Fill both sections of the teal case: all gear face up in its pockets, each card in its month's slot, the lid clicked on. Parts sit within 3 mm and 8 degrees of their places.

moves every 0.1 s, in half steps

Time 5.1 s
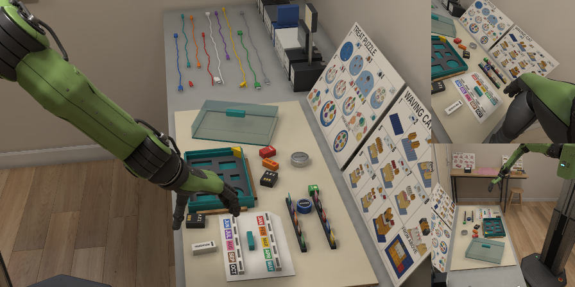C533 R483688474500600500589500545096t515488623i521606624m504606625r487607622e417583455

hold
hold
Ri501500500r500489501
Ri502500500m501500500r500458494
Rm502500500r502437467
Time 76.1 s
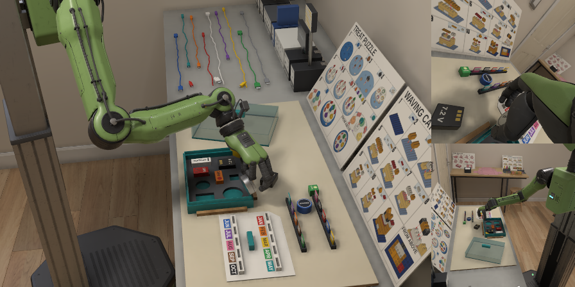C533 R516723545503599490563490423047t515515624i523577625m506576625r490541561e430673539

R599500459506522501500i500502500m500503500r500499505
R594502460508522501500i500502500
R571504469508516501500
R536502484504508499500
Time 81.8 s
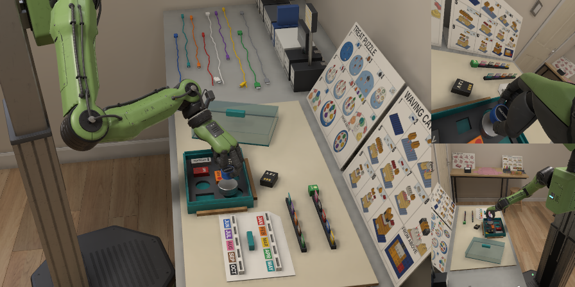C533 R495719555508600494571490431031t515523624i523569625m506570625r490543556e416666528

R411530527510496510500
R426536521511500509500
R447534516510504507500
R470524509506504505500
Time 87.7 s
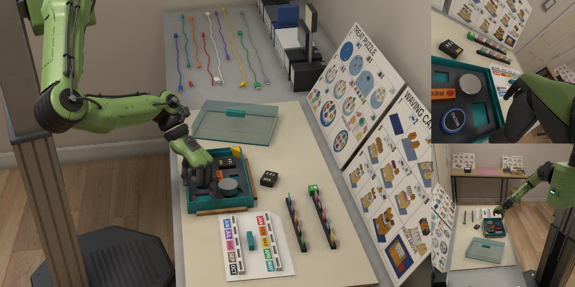C533 R476723540491598481580496440045t515507624i515590626m506544574r490540566e409646519

R488502408472490513500t500504500i500497500
R487504406475490513500t500509500i500493500m500500498r500500498
R484504406475490513500t500499500i500499500m500499500r500500501
R484504406476492515500r500500501
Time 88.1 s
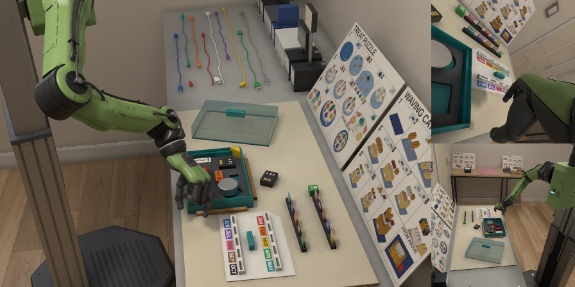C533 R473723520485591463585493448037t515512624i515584626m506544573r490540565e414635513

R484502406478494513500t500495500m500500501r500500501
R484500408479494512500
R484498423484494512500
R488498442487496509500
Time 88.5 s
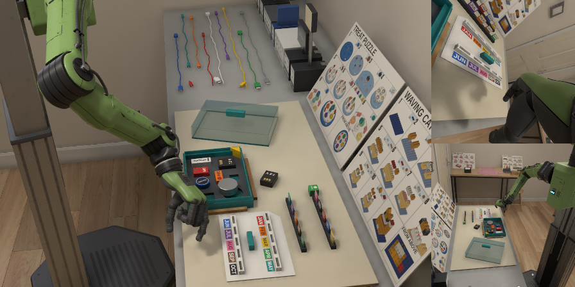C533 R469724501479583449588494453043t515507624i515586626m506544574r490540566e418627511

R494498467
R497498485497500502500
hold
hold
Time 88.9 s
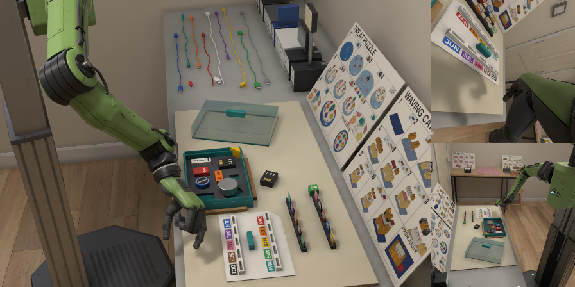C533 R468723496477581446589494454043t515507624i515586626m506544574r490540566e418626510

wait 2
B500500501
B500500510
B500500527
R502498503 B500500546
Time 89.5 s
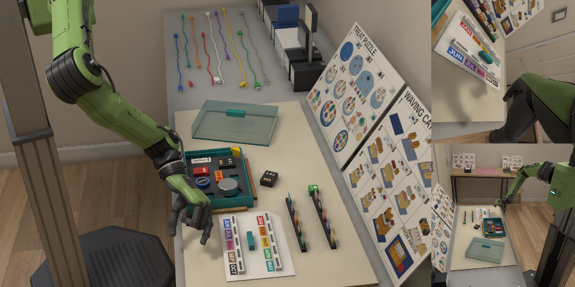C533 R474723500480581445591494458043t515507624i515586626m506544574r490540566e422626512

R505498504 B500500559
B500500564
B500500562
B500500553
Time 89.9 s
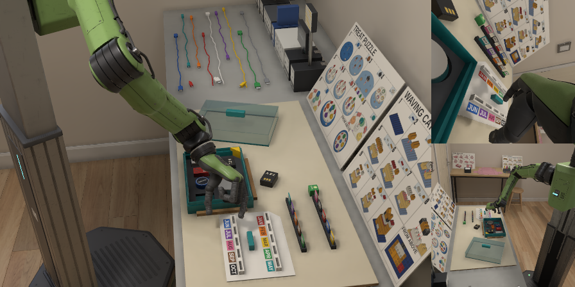C533 R495723521490581442597494475043t515507624i515586626m506544574r490540566e441626522

B500500539
B500500520
R497500499 B496500510
R497500497 B487500513
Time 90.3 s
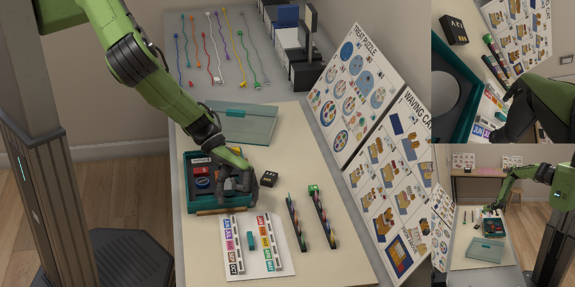C533 R501723528493581441598494481043t515507624i515586626m506544574r490540566e448626527

B475499528
R497496499 B464499543
R498496501500498500500 B454498555
B446497564
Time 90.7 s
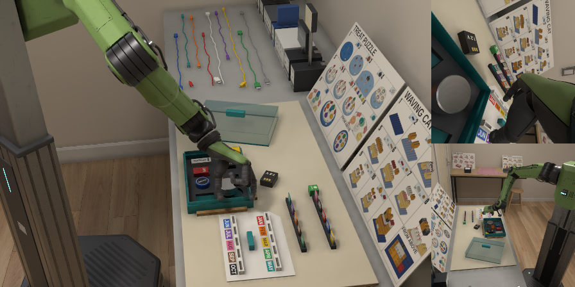C533 R500723534502581441600494495043t515507624i515586626m506544574r490540566e449625527

R500500500 B440496572
B437496575
R500500500 B436495576
B437495575
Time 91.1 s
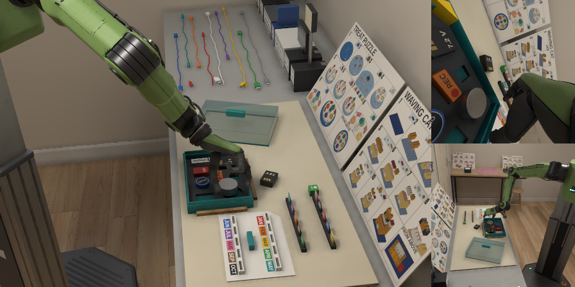C533 R498723546515581443598494517043t515507624i515586626m506544574r490540566e450626527

B440496570
B445496563
B453497555
B463498543
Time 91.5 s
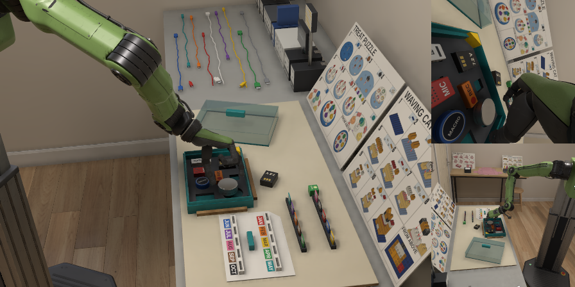C533 R494723554525581447594494535043t515507624i515586626m506544574r490540566e450626527

R502502500 B475499529
R502502500 B487499516
R500500500500502500500
R500500502
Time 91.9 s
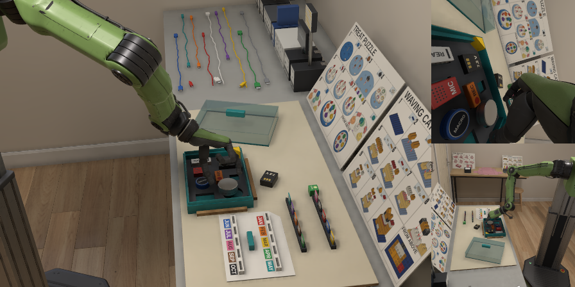C533 R493723555527581447592494538043t515507624i515586626m506544574r490540566e450625527

hold
R500500500
hold
hold
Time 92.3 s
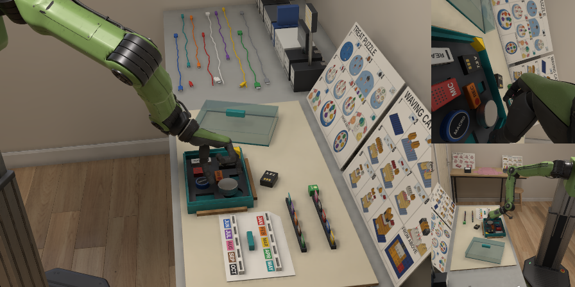C533 R493723555527581448592494538043t515507624i515586626m506544574r490540566e450626527

hold
R503516503499502504500
R507530504499502506500
R506532501499502506500
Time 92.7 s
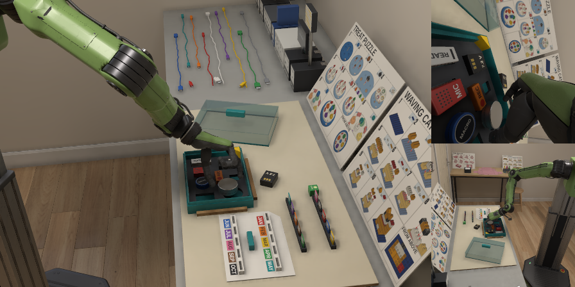C533 R494727556524581447593497537043t515507624i515586626m506544574r490540566e447631525

R504524501499502504500
R501516502
R500512502501500502500
hold
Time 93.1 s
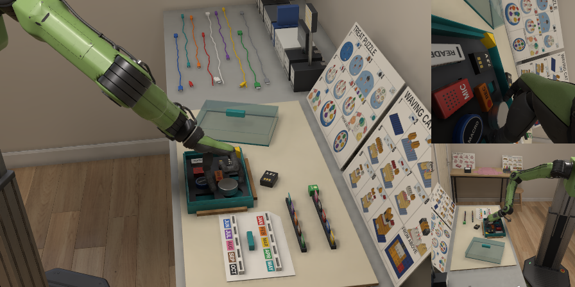C533 R494731556521582447593499536043t515507624i515586626m506544574r490540566e444637524

R499502498500500500500
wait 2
R500500500
hold
Rt500504500i500496500
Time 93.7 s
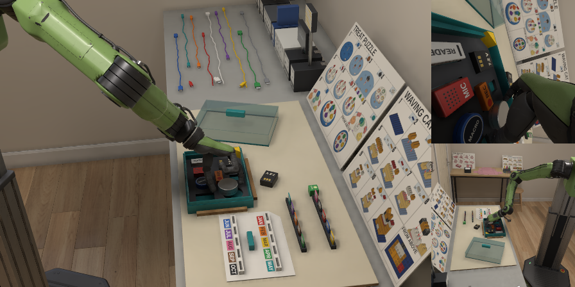C533 R494731556521582446593499536043t515507624i515586626m506544574r490540566e443637524

Rt500505500
Rt500505500i500495500
R500500502t500504500i500495500
Rt500503500i500495500
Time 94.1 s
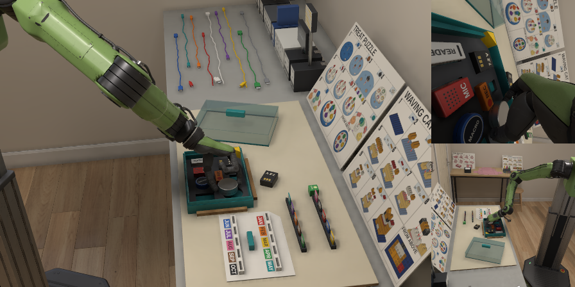C533 R494731556521582446593499536033t515513624i515579626m506544574r490540566e443637524

Rt500503500i500495500
Rt500504500i500495500
Rt500502500i500497500
Rt501508499i501492499m500500498r500500498
Rt501513498i501487497m500500497r500500497
Rt501514498i501486497m500500497r500500497
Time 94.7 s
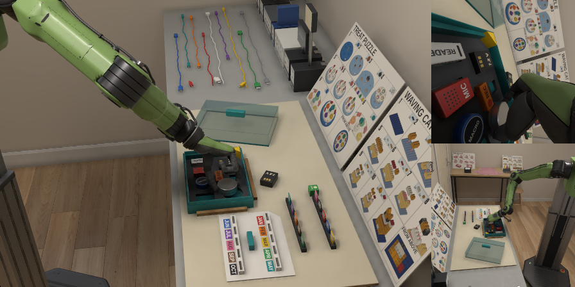C533 R494731556521582446593499536030t515515624i515576625m506544572r490540564e443637524

Rt501516498i502485497m500500497r500500497
Ri502485498m500500497r500500497
Rm500500497r500500497
Rm500500497r500500497
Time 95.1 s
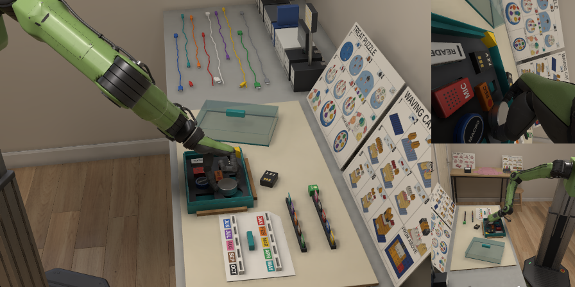C533 R494731556521582446593499536030t515515624i516576625m506544568r490540560e443637524

R500496500
R500482500501498496500m500500497r500501497
R504466501501496494500
R522458512504494491500m500500497
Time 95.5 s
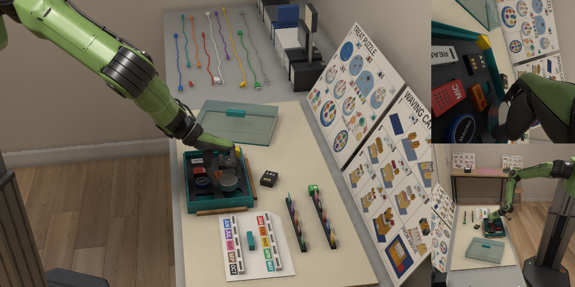C533 R495727556524582447593497537030t515515624i516576626m506544565r490541557e446632525

R544460523509494490500m500501498r500501499
R567470538518494492500
R583478546530494497500
R581486547534496503500
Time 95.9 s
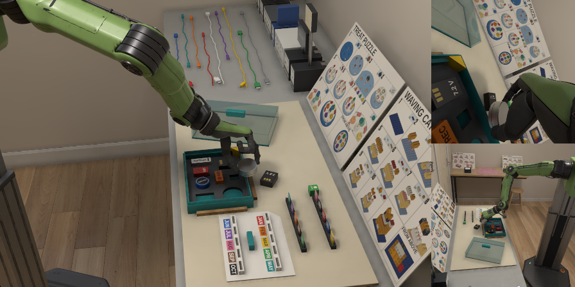C533 R510721564530587462590486540030t515515624i516576626m506545563r490542556e454622532

R572490543535498507500
R560492534537500509500
R551494527536502511500
R543496525536502513500
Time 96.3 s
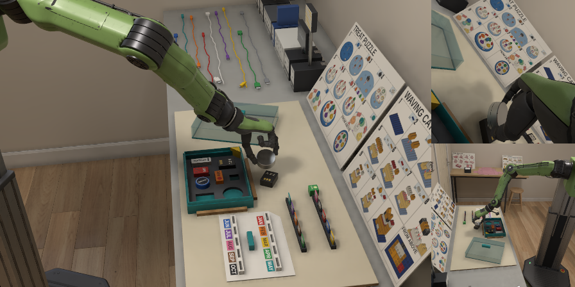C533 R522720572523596486592483535030t515515624i516576626m506545563r490542556e456620535

R535496523536502513500
R532494520534504513500
R527494517534504513500
R523492514536504513500
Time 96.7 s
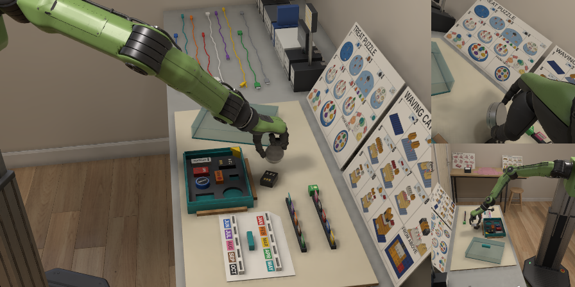C533 R528719577514599510594484529030t515515624i516576626m506545563r490542556e455624535

R521490514536506513500
R520488511536506513500
R516486510534504513500
R513484507533504515500
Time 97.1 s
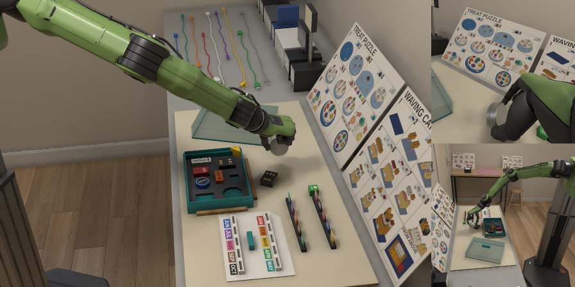C533 R531716580505594535597487522030t515515624i516576626m506545563r490542556e454629535

R511482507536506513500
R511482507536506513500
R509482506536504513500
R507480506534504513500
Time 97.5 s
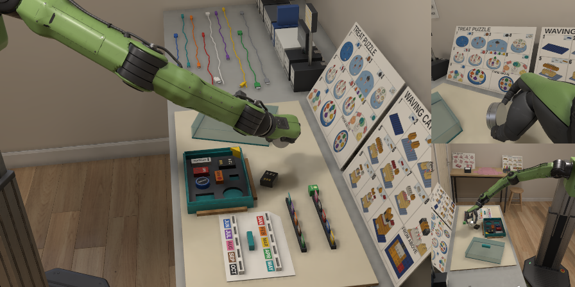C533 R533712582498582558598492515030t515515624i516576626m506545563r490542556e452634536

R505478505534504513500
R503476505536504513500
R499476504534504513500
R500480500529504509500
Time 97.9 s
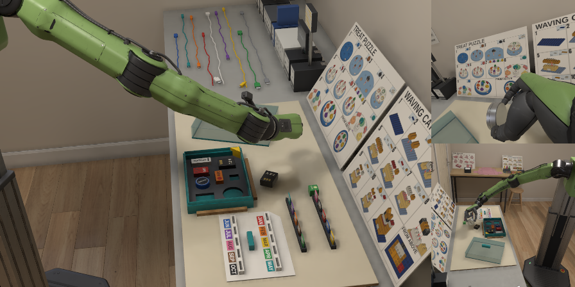C533 R533706584493565576599498511030t515515624i516576626m506545563r490542556e451639539

R500484500523504508500
R500490502514502503500
R500494502506500501500
hold
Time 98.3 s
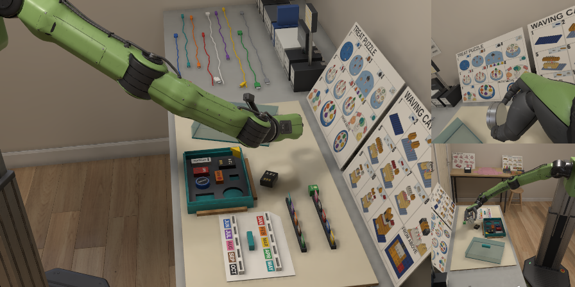C533 R533704584492558581600500510030t515515624i516576626m506545563r490542556e451642542

hold
hold
R500504500
R500518500e500516500
R500534500e500534500
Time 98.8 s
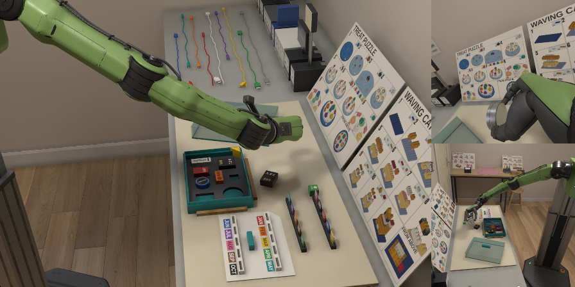C533 R533707584492558581599499510030t515515624i516576626m506545563r490542556e451643542

R500548500e500546500
R500554500e498552501
R500554502e498552501
R501548502e500548500
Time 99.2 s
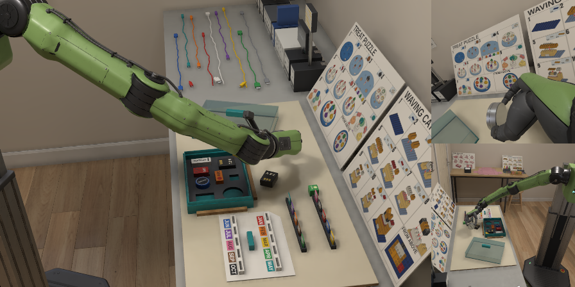C533 R533718584493558581600499510030t515515624i516576626m506545563r490542556e450654542

R502538500e502540499
R502520500
R500506500
hold
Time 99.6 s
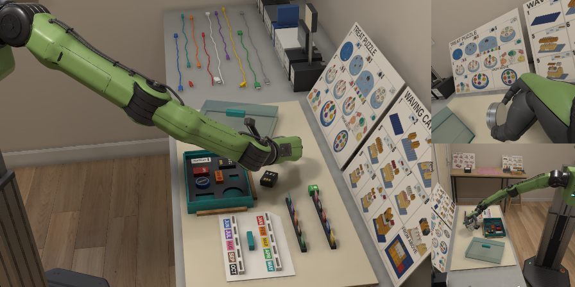C533 R533722584492558581600499510030t515515624i516576626m506545563r490542556e451659542

hold
hold
hold
R500506500e500506500
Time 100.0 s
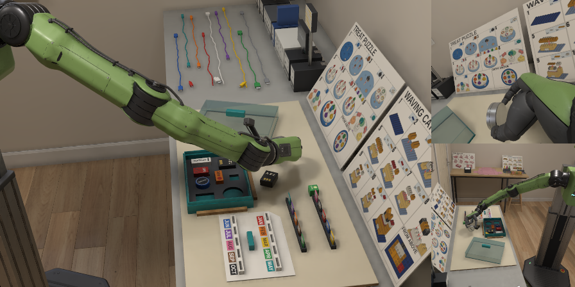C533 R533722584492558581600499510030t515515624i516576626m506545563r490542556e451659542

R500520500e500520500
R500534500e500534500
R500540500e500540500
R500534500e500534500
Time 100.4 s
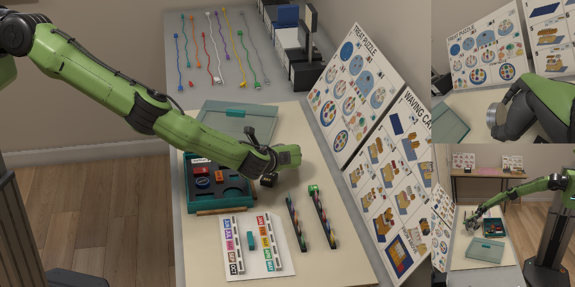C533 R533729584492558581599500510030t515515624i516576626m506545563r490542556e451665542

R500518500e500520500
Rt503516498i501485497r500501500
hold
hold
